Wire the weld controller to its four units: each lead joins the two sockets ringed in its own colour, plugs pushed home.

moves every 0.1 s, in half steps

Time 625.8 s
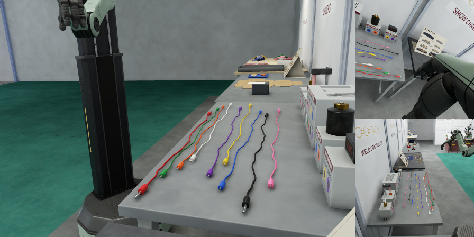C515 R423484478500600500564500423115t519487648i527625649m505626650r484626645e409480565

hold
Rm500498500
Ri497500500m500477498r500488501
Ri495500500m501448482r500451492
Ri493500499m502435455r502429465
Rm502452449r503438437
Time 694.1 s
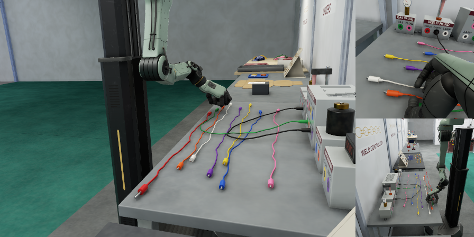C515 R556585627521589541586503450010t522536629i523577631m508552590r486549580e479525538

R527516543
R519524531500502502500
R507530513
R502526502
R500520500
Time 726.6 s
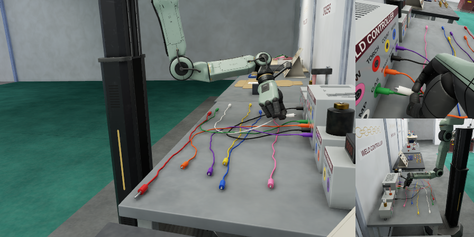C515 R604580529542590488451512414000t522543629i525562631m508554576r486551567e506528565

R547520558504480499500
R543516532504488499500
R535510509502494500500
R518504500
Rt501506498i501495497
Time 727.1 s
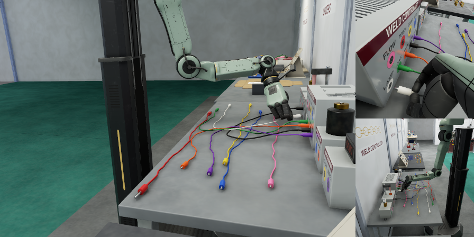C515 R615584537543590494460513409000t522543629i525562631m508554576r486551567e513527566

Rt501504498i501496498
R500500500t501503499i501497499m500499502r500500502
Rm500499503r500499503
R504506497502504500500i500496498m500499503
R507510494502510500500m500500502
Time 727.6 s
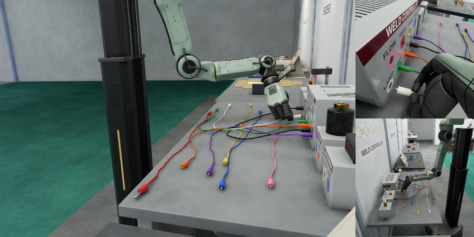C515 R615585537544590494459514410000t522542629i525562631m508553578r486550570e513527566

R507512494502512500500r500500501
R507512494502510500500i501496498
R511506494502506500500
R513500495
R509494496
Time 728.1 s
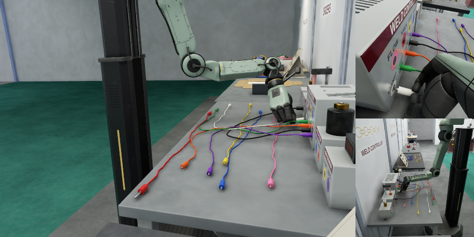C515 R617587536543590492453515413000t522543629i525562631m508553579r486550571e518525566

R510490498t501505498
R512490498i501495497m500500499r500500499
R514490497t502506497i501494496m500500498r500501498
R516492499t503506497i501493496
R514494499t503507497i501492495m500501498r500501498
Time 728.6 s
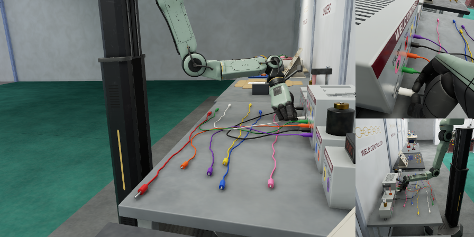C515 R618585535543590492453515413000t520543628i525563631m508553578r486551569e519525566

R514494499
R516496497
R517498494m500500499r500500499
R518496496
hold
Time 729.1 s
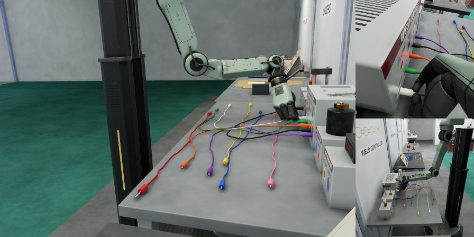C515 R620585535543590492453515413000t519544628i525563631m508554576r486552567e521525566

R516494499500500498500
R510496500
R504498501
hold
hold
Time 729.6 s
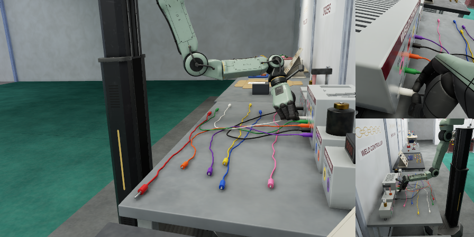C515 R620585535544590492452515413000t519544628i525563631m508554576r486552567e521525566

R502500500
R500500500t504503499i501497497m500500502r500499503
Rt503497500i499506499m500499505r500499506
Rt503493501i499513499m500497510r500497511
Rt502492501i498513500m500499511r500498509
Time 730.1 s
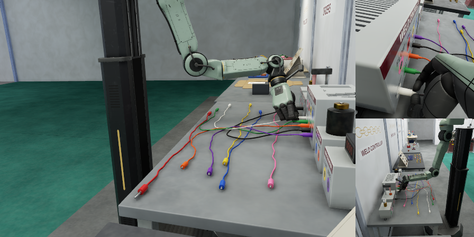C515 R620585535544590492453515413002t520540628i524571630m508552583r486549575e520525566

Rt503492501r500499506
Rm500501505r500500503
Rt502498500
Rt500501500i500501500
R496496501
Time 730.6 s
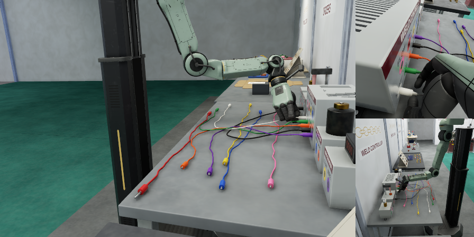C515 R620585535544590492453515413011t523535629i523577630m508552590r486549580e520525566

R487486499500500500500
R476476493500504500500
R462468473498512500500
R449468451498520500500
R442478428498526500500i500499500
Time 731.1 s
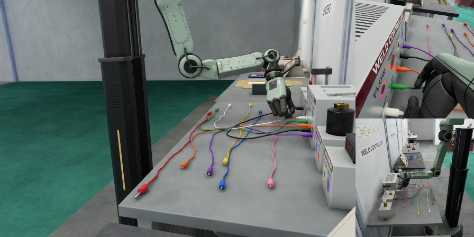C515 R610577527542590487443515419011t523535629i523577630m508552590r486549580e515526565

R441486414496528501500
R442494410495530503500
R442496410496532503500
R442496410496532503500
R442498410495530503500
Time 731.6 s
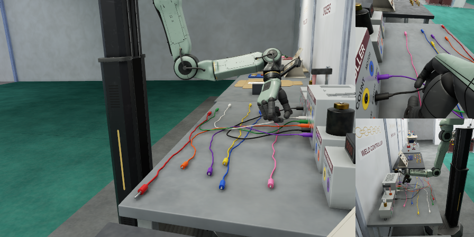C515 R593576502535590473423512438010t523535629i523577630m508552590r486549580e511527560

R444500409495530503500
R444502407496530503500
R444506407496530503500
R444510409495530505500
R446512409495530505500
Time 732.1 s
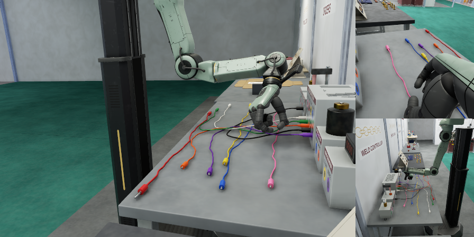C515 R577577476524590462408508461010t523535629i523576630m508552590r486549580e514526554

R448514407497530505500
R449516404497530505500
R451514404497530505500
R453512403496530503500
R459510402496530503500
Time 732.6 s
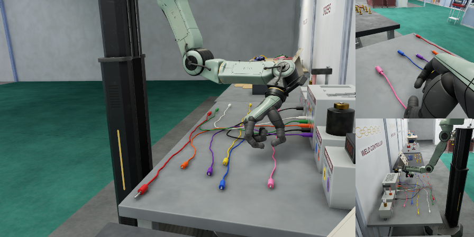C515 R563581450509589456401504488010t523535629i523576630m508552590r486549580e522521540

R466508407498528502500
R472506414498526502500
R480510435498518500500
R489512455500510500500
R496508478500504500500
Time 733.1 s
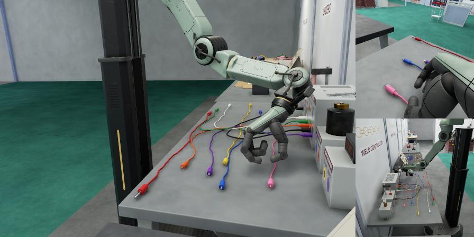C515 R557584431500589455400503506010t523535629i523576630m508552590r486549580e532510521

hold
hold
R500500502
hold
hold
hold
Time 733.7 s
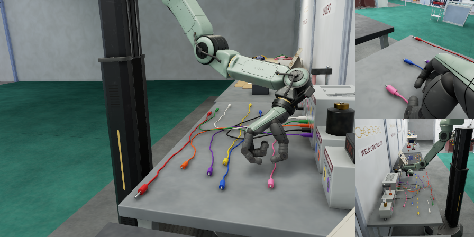C515 R557584431500589454400503506010t523535629i523576630m508552590r486549580e532509520

R500498500e498508502
Re496520503
Re495530505
Re495536505
Re495540505
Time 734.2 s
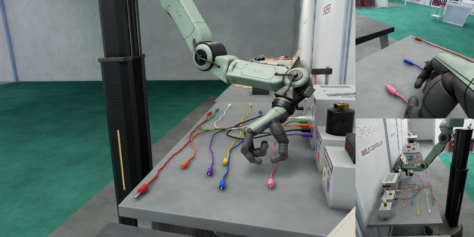C515 R557584431500589454400504506010t523535629i523576630m508552590r486549580e531515522

Re495544505
Re497544505
Re497542505
Re498538502
Re500534502
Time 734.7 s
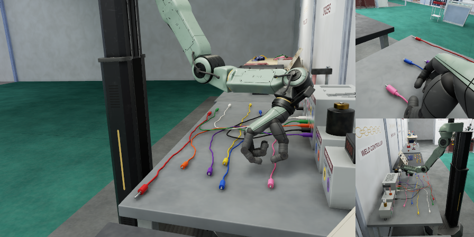C515 R557584431501589454400504506010t523535629i523576630m508552590r486549580e530527523

R500500500e500528500
Re500520500
R500502500
hold
hold
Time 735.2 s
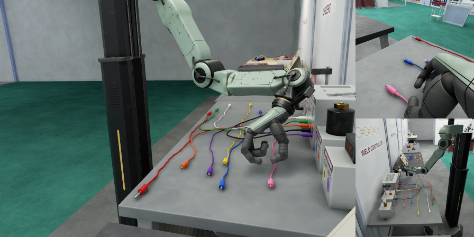C515 R557584431500589454400503506010t523535629i523576630m508552590r486549580e530531523

hold
R500504480499504496500
R500510459498508492500
R500522453500508492500
R502534459500508492500
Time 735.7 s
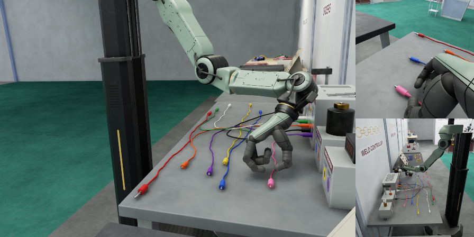C515 R557588423502589454401508511010t523535629i523576630m508552590r486549580e532527517

R499532478
R499526496
R498514502
hold
R502504500500500498500
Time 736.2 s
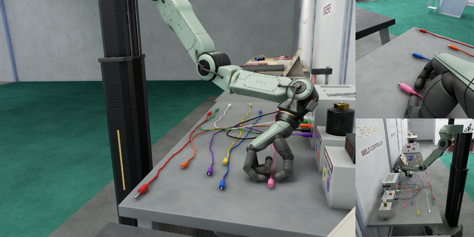C515 R557592421503588453401510512010t523535629i524576630m508552590r486549580e533524513

Ri499501501
Rt500501500i500500501
Rt499505500i500496501
hold
Ri500496501
R500504500t500502500i500496501
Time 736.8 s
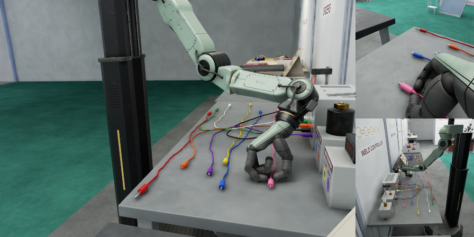C515 R557592421503588453401510513003t522540629i524572630m508552590r486549580e533524514

Ri500496501
Rt500502500i500496501
Rt500503500i500496500
Rt500504500i500496500
Rt501500500i500500501
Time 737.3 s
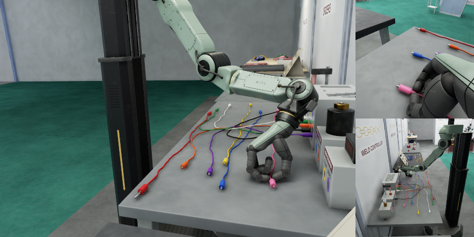C515 R557592421503588453401510513000t522543629i525566630m508552590r486549580e533524514

Rt500502499i500499500m500500499r500500499
Rt501503498i501498499m500500496r500500496
hold
R500492502i500497499m500500496r500500496
R501480504500498500500t500503499i500497499m500500496r500500497
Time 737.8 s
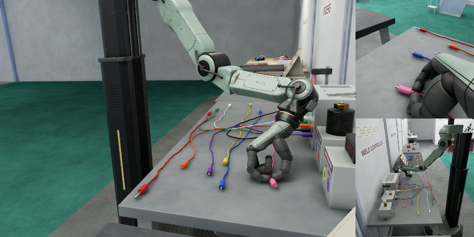C515 R557592422503588453401510512000t522544628i525565630m508553586r486549576e533525514

R500468512500494500500m500500496r500500497
R501462526500492500500t500502499i500498499m500500496r500500497
R503466546500486500500t500503499m500500497r500501497
R507472562500480502500i501497499m500501497
R511478573500478502500r500501498
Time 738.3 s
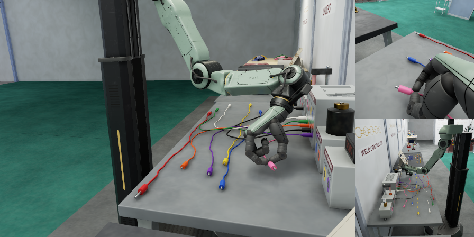C515 R558583431508589454401510501000t522544628i525565630m508553580r486550571e527533525

R518482586500474500500t501504498i501496498r500501498
R526484595500468500500t501505498m500500498
R532484595500468502500t501506498i501495498r500501498
R540484596500470500500i501495497m500500498
R546484593502470500500i501494497m500500498
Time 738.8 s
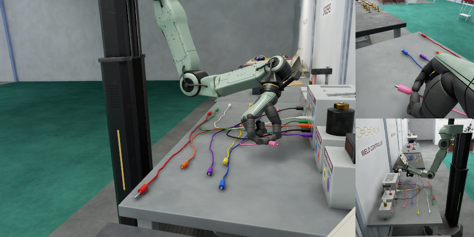C515 R566578456520589458404510474000t522545629i526564631m508554578r486551569e517543544

R549484590502470500500t501506497r500501499
R551484587502470500500
R551484589504470499500
R553484589504470499500
R553488589502470500500
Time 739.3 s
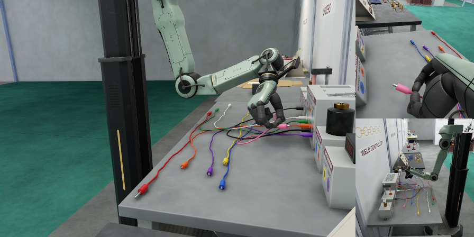C515 R580573481531589467415511449000t522546628i526564631m508554576r486552568e513546555

R551488589502468498500
R550490592504468497500
R550490592504470499500
R550490592502470500500
R546490593502468500500
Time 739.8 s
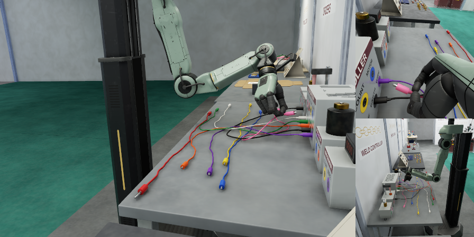C515 R594570506539589478433512427000t522546628i526564631m508554576r486552568e510546561

R544488593504466499500
R544488593504468499500
R545488587502470500500
R547492570502474500500
R547498547504480499500
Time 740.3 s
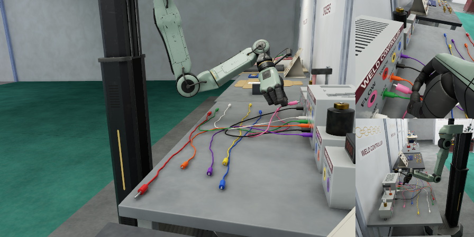C515 R606567530544590491455512411000t522546628i526564631m508554576r486552568e512546565

R541504522504488499500
R532504506502494500500t501504498
R516502499i500495498
Rt500502500i500497499
Rm500500502r500499502
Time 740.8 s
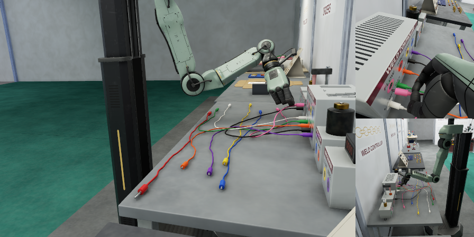C515 R613568533544590494461514409000t522547628i525562630m508553576r486552568e516545565

Rt500502500i500498499m500500503
Rt501503499i501497498m500500502
Rt501504498i501496498r500500499
Rt501504498m500500498
Rt501504498i501495497
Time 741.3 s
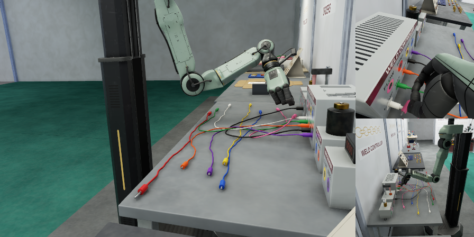C515 R613568533544590495461514409000t522547628i526562630m509553577r486551569e516545565

R498500500498498500500t500503499i500497498m500500499
R498500498496492501500t500498500i499504499m500499504r500499504
R498502498494484501500t500491501i498512500m499501508r500499506
R498502498491476504500t500488502i498515500m499499511r500499506
R496500499489472504500t500490501r500499507
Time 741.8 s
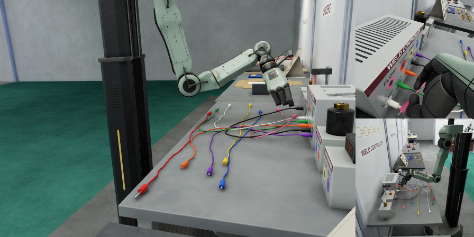C515 R612568533543590496474508404006t522538629i524574630m508553586r486550574e513546565

R495502497488470502500r500499506
R495504497486468501500m500500502
R496504499486468501500
R496504499485468499500
R496504499487468499500
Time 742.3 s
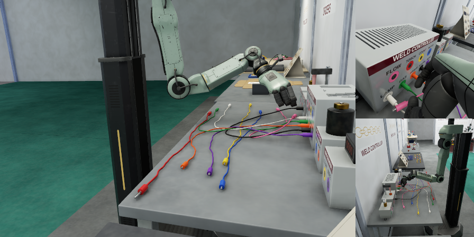C515 R611569532542590497504495400010t522535629i523578630m508552589r486549580e501548565

R496504499487468499500
R498506498487468497500
R498508498487468495500
R498508498487468495500
R500510498487468495500t500501500
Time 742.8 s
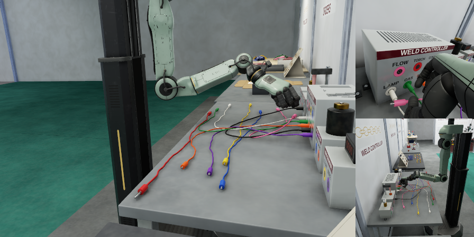C515 R611571532545589499534482408010t522535629i523578630m508552589r486549580e489548565

R502514500489468494500
R504518497489470494500
R505526495491472494500
R509532496492478493500
R509534496
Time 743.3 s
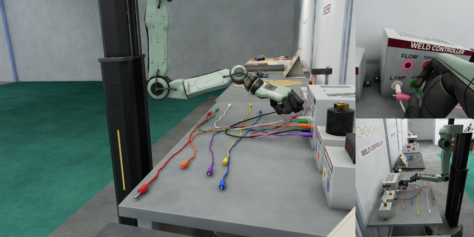C515 R613577531549587503555472421010t522536629i523578630m508552589r486549580e481548567

R509532496
R508528498
R504520499
hold
hold
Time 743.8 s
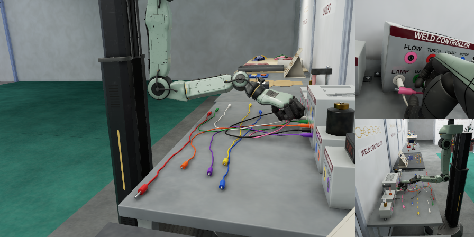C515 R614583531550587503554472421010t522536629i523578630m508552589r486549580e482548567

R500500500i500499501
hold
Rt500502500i500497500
Rt500504500i501494500
hold
Ri501495500
Ri501494500
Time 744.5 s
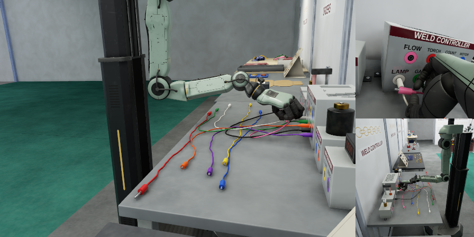C515 R614583531550587503554472421002t522540629i524571631m508552589r486549580e482548567

Rt500501500
Rt500503500i501494500
Rt500504500i500494500
Rt500505499i500494499
Rt500502498i500498498
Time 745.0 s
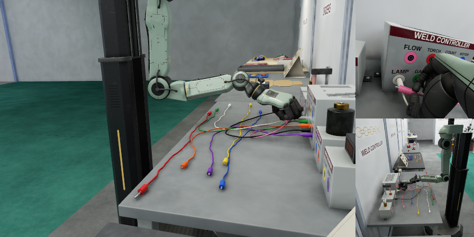C515 R614583531550587503554472421000t522543630i525564632m508552589r486549580e482548567

Rt500505497i501495497m500500498r500500498
Rt501507497i502493496m500500496r500500496
R498494500t501507497i501493497
R496484501502502502500m500500496r500500497
R492478502502508502500t500505498i500496498m500500496r500500497
